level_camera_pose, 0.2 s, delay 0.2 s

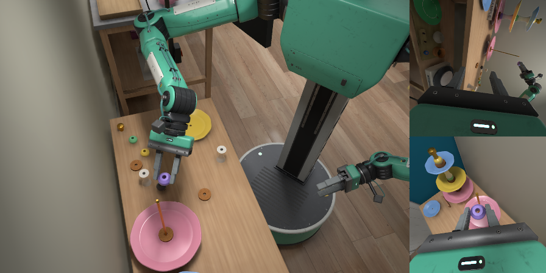R -104 727 422, -20 70 -68, -96 -2 26, 36. L 396 927 489, -90 37 -24, -35 -93 -11, 60. Base. Camera 1051, 0 79 61, 100 -1 0
R474682355480570432404498526036 L599732372410537476465407489060 B500500500

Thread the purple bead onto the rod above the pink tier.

R473682352480570432404498526026
